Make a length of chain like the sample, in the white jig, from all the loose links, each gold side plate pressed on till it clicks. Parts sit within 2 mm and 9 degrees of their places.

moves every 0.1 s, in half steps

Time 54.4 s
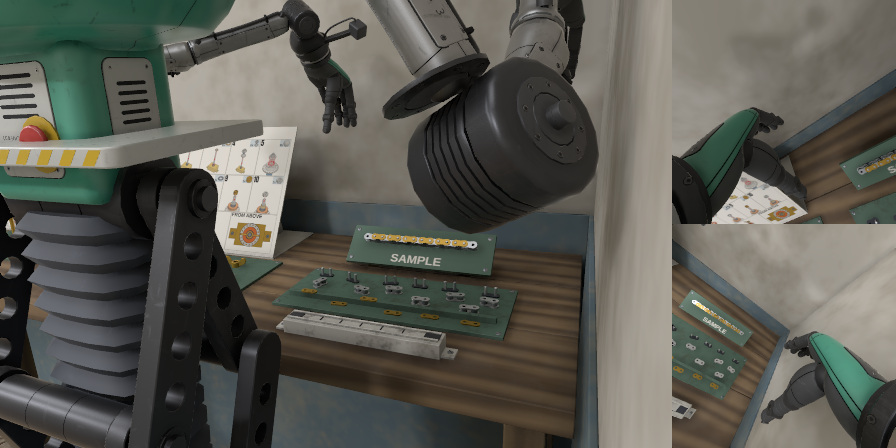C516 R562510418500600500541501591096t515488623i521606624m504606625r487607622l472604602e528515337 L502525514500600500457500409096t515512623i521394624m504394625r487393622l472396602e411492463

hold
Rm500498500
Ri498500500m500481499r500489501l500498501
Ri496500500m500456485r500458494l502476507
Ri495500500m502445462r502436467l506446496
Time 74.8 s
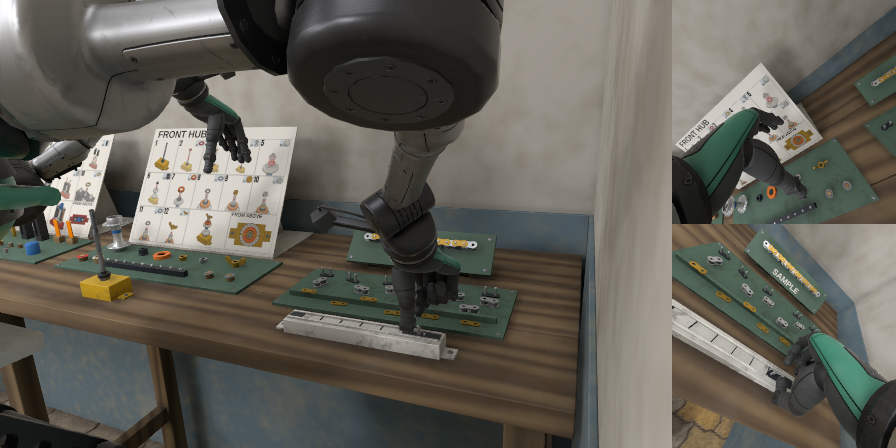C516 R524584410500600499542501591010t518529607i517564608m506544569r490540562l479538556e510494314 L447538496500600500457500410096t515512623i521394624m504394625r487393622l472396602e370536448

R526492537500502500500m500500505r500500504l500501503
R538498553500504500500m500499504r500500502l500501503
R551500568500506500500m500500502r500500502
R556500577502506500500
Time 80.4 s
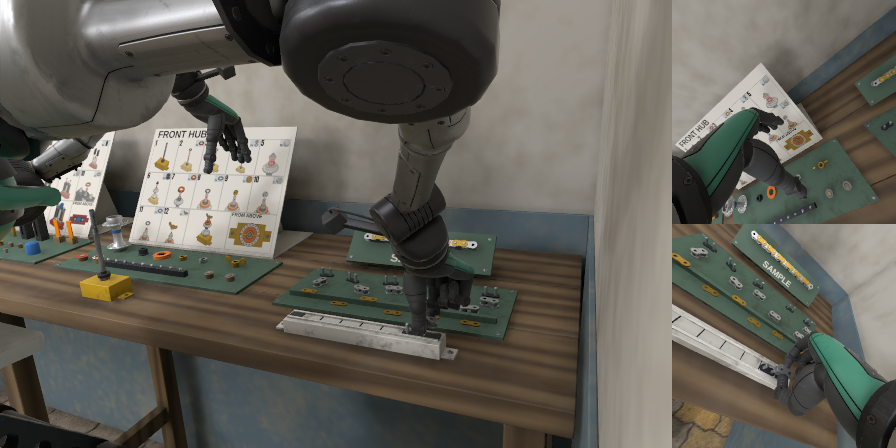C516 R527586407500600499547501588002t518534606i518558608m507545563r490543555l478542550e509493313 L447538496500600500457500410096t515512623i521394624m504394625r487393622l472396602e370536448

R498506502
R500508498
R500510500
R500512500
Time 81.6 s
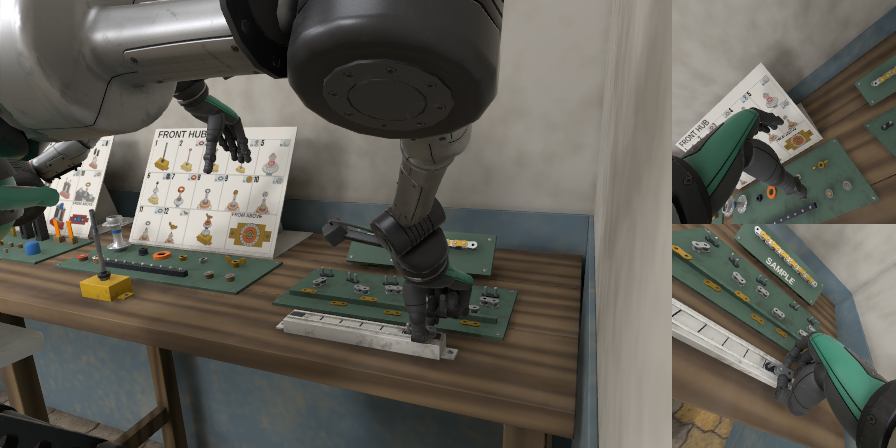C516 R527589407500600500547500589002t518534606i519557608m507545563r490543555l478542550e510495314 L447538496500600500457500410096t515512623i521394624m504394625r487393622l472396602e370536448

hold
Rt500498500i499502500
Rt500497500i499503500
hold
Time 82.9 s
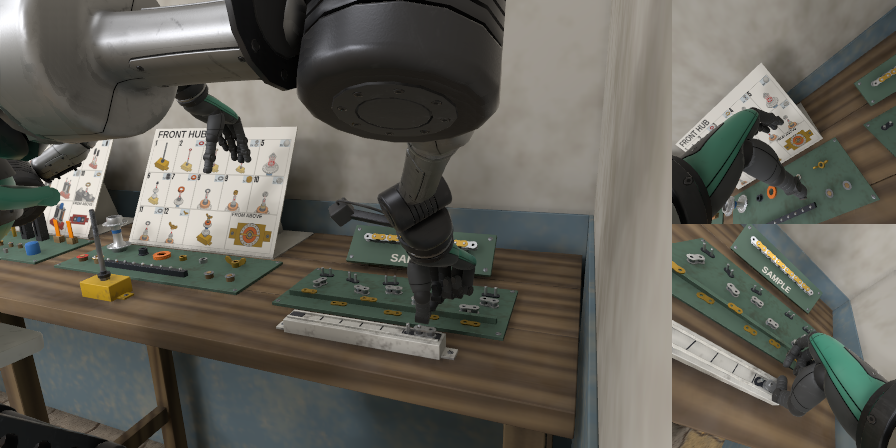C516 R530584414500600499544501590006t518531606i518562608m507543570r490542561l478540555e511497317 L447538496500600500457500410096t515512623i521394624m504394625r487393622l472396602e370536448

R537498583500492500500l501499504
R538500587500492500500r500500502
R540500589500492498500r500500501e512554574
R540502589500492498500m499500501
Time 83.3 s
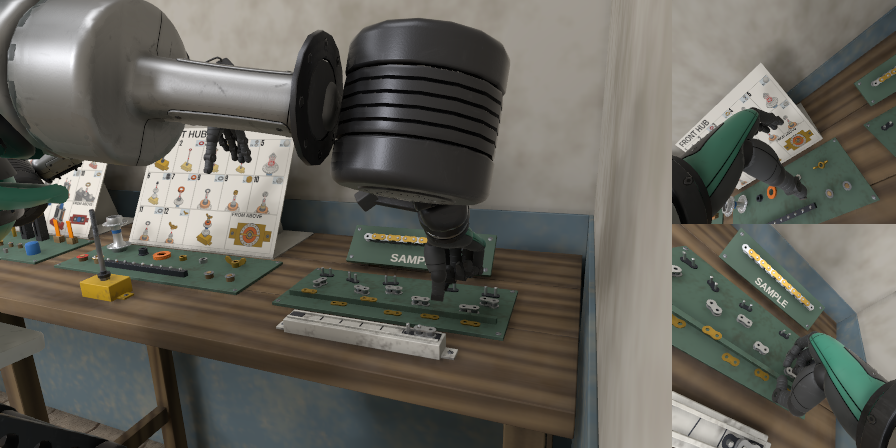C516 R537585431499600499539502592006t518531606i518562608m507543573r490541565l479539559e514509330 L447538496500600500457500410096t515512623i521394624m504394625r487393622l472396602e370536448

R540502589502492498500
R537510581500492500500m500500501
R534514572500492498500
R524518553
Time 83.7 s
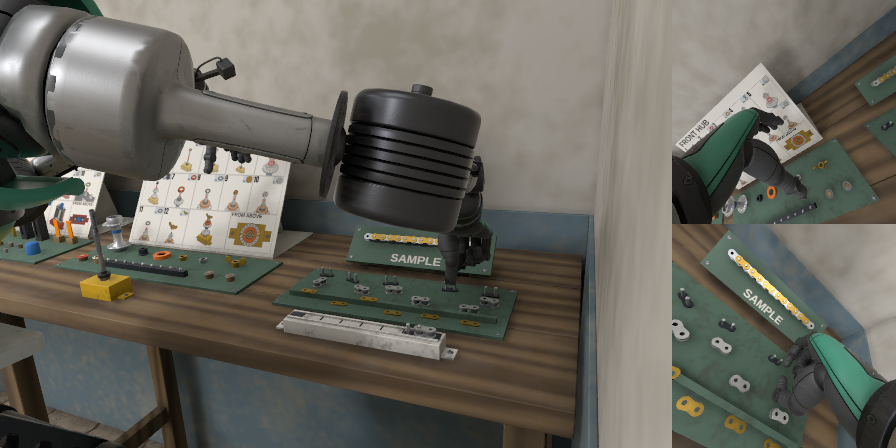C516 R545586448499600498533502594006t518531606i518562608m506543574r490541565l479539559e514518347 L447538496500600500457500410096t515512623i521394624m504394625r487393622l472396602e370536448

R516518534502498498500
R510514515
Rr500500501
hold
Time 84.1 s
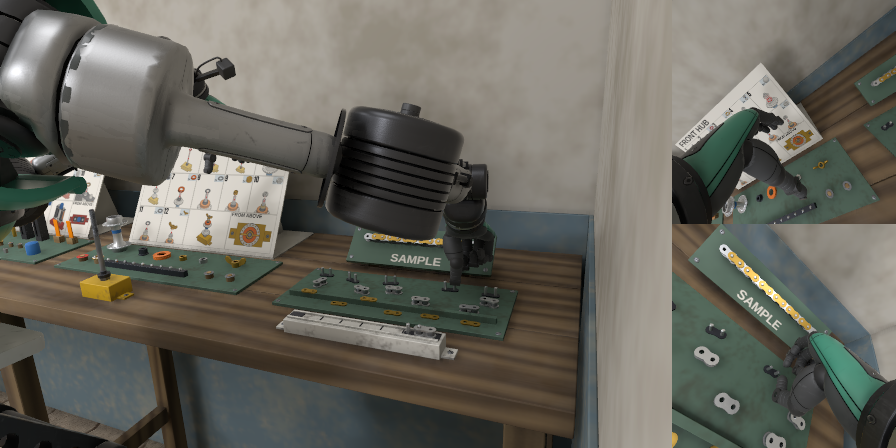C516 R547589453499600499532501595006t518531606i518562608m506543574r490541566l479539559e512521353 L447538496500600500457500410096t515512623i521394624m504394625r487393622l472396602e370536448

hold
hold
R492508501
R485516504500498500500
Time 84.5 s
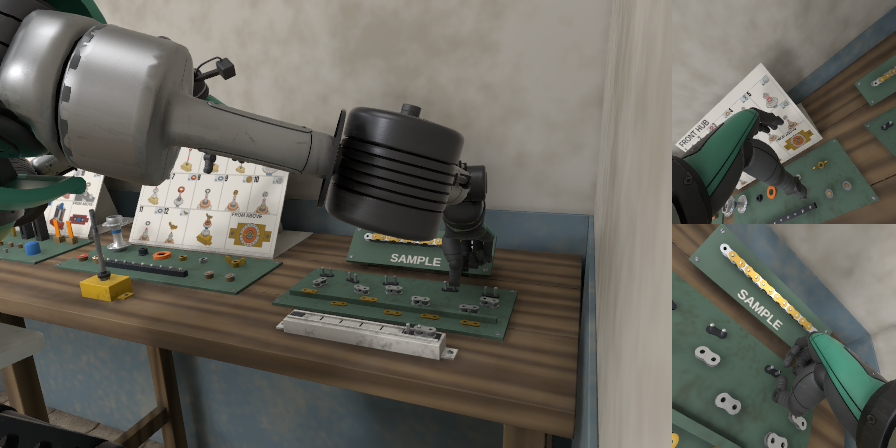C516 R546590453499600499532501595006t518531606i518562608m506543574r490541566l479539559e512521353 L447538496500600500457500410096t515512623i521394624m504394625r487393622l472396602e370536448

R485522504
R492520503
R496516502
R498510502
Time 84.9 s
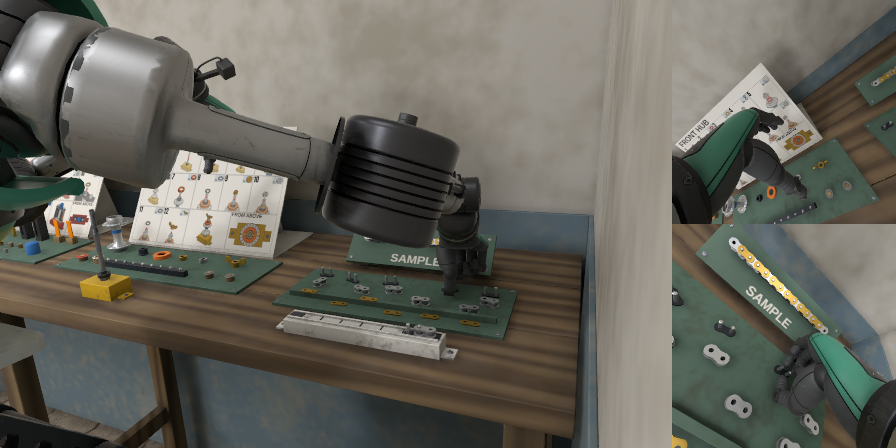C516 R545594453499600499532501595006t518531606i518562608m506543574r490541566l479539559e512522354 L447538496500600500457500410096t515512623i521394624m504394625r487393622l472396602e370536448

R500506500
hold
Ri499501500
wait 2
Rt499505500i500496501
hold
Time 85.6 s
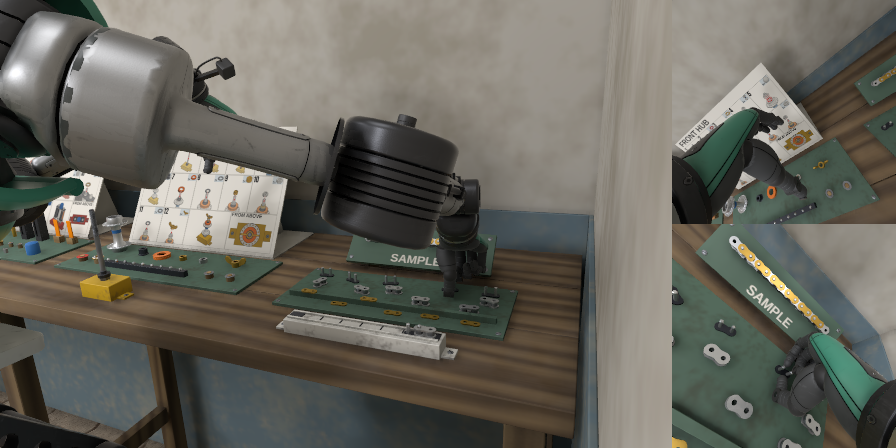C516 R545594453500600499532501595005t518532606i518562607m507543574r490541566l479539559e511523354 L447538496500600500457500410096t515512623i521394624m504394625r487393622l472396602e370536448

Rt500504500
Rt500501500i500498500
Rt501500499i501498499m500500499r500500499
Rt501503497i501495497m500500497r500500497l500501498
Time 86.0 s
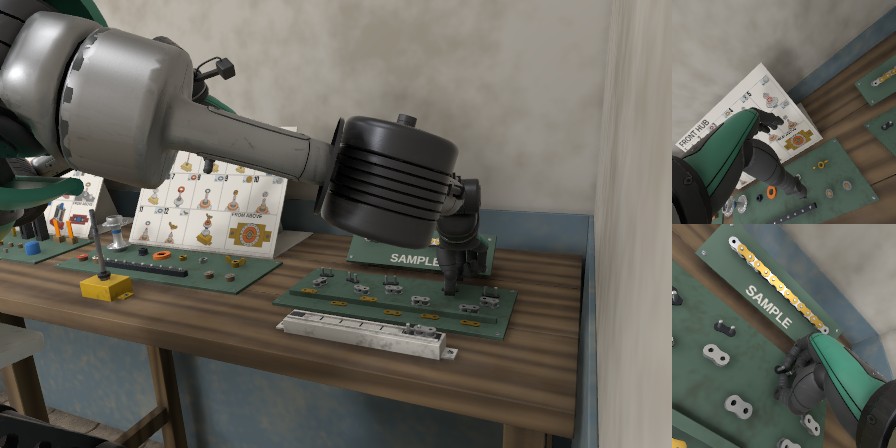C516 R545594453500600500532501595002t518534606i519559608m507543574r490541566l479539559e511523354 L447538496500600500457500410096t515512623i521394624m504394625r487393622l472396602e370536448

Rt501505497i501494497l501500497
Rm500500497r500500497l501500497
R498494500t500507497i501493497m500500497r500500497l501500497
R498480500m500500497r500500497
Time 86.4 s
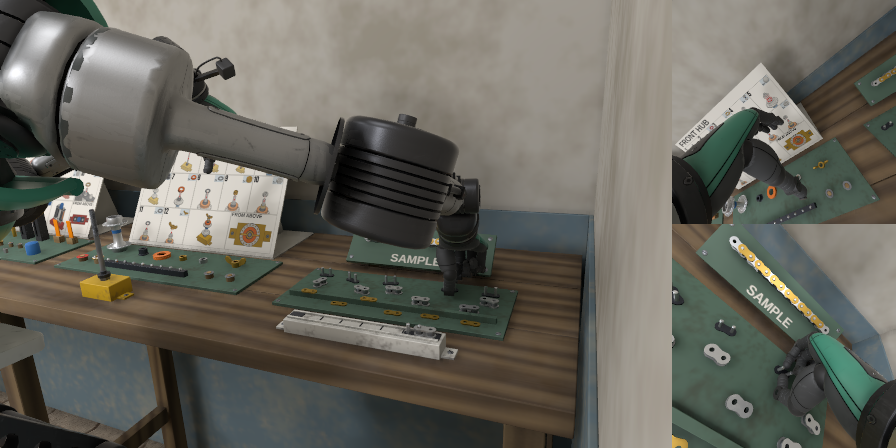C516 R544594453499600499532501595002t518534606i518558607m507543570r490541562l479539555e511523354 L447538496500600500457500410096t515512623i521394624m504394625r487393622l472396602e370536448

R496464496i501493497m500500497r500500497l500500498
R493454489m500500497r500500497l500500498
R481456474500502500500
R469462456500504500500m500500497r500501497l500501498
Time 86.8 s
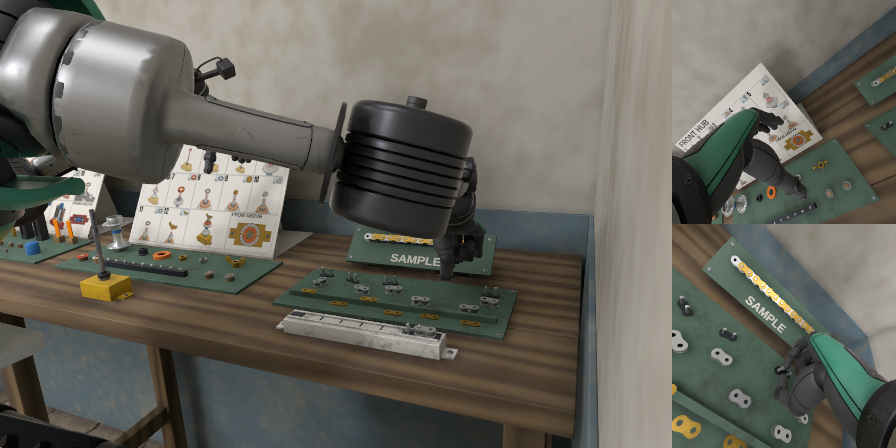C516 R542586450500600499532501595002t517534606i518558608m507543567r490540559l479539553e513519349 L447538496500600500457500410096t515512623i521394624m504394625r487393622l472396602e370536448

R457476437500504500500
R448488424500504500500
R443496417498506500500m500501498r499501499l500501499
R441500417498506502500
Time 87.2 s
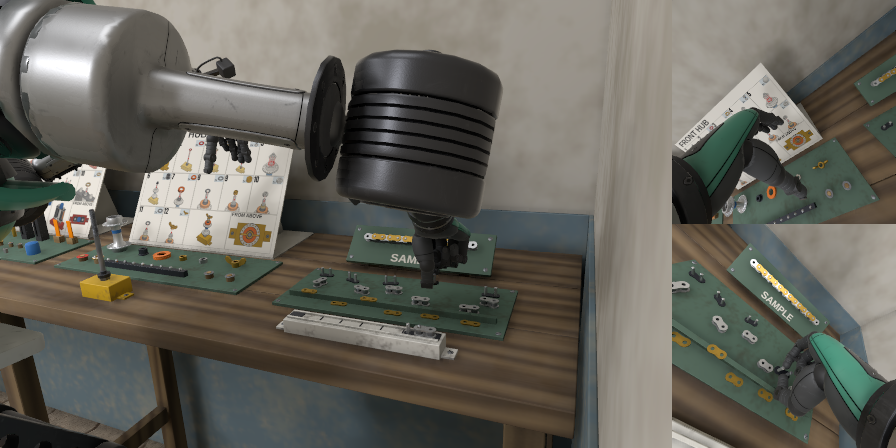C516 R532583435501600499536500593002t517534606i518558608m507544564r490542557l479541551e514512333 L447538496500600500457500410096t515512623i521394624m504394625r487393622l472396602e370536448

R441500417500506502500
R441502417500506502500m500501499r500501499l500501500
R445502419
R450504428498504502500
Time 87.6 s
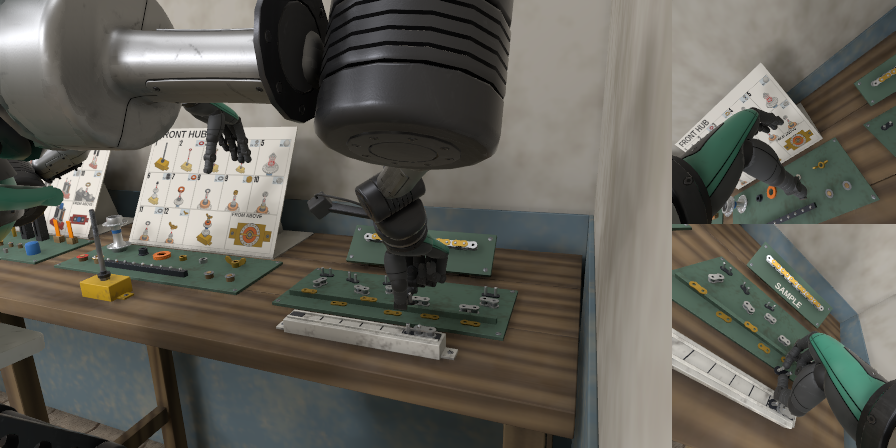C516 R521583418500600500540500592003t517534606i518558608m507545563r490543556l478542551e512501320 L447538496500600500457500410096t515512623i521394624m504394625r487393622l472396602e370536448

R460504443
R472508463500502502500
R484506480500502502500
R493504491
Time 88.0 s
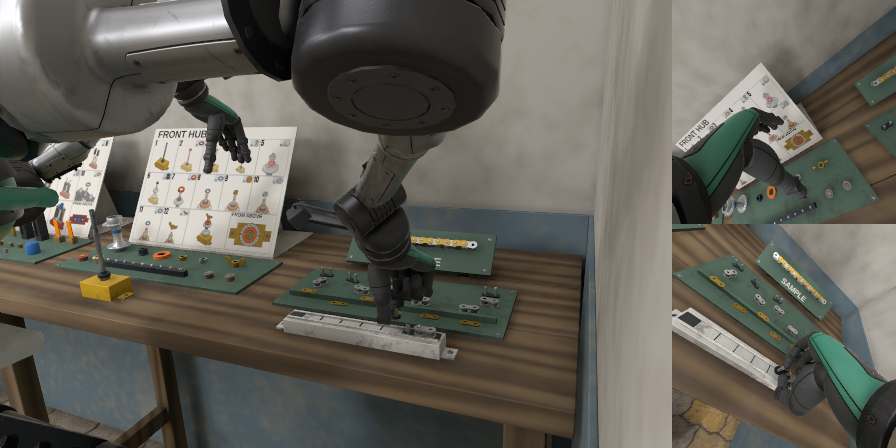C516 R516584411500600499541501591003t517534606i518558608m507545563r490543556l478542551e510495315 L447538496500600500457500410096t515512623i521394624m504394625r487393622l472396602e370536448

hold
hold
hold
R502508504
R503518506
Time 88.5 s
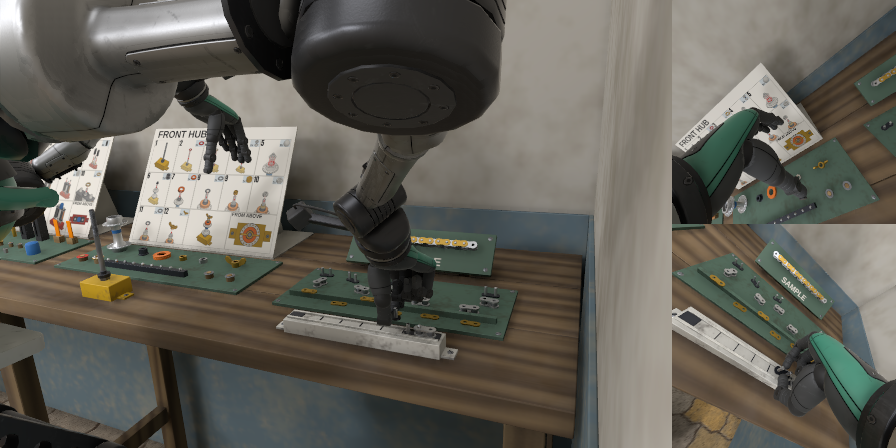C516 R516585411499600499541501591003t517534606i518558608m507545563r490543556l478542551e510495315 L447538496500600500457500410096t515512623i521394624m504394625r487393622l472396602e370536448

R503522506
R502518502
R500512500
R500508500
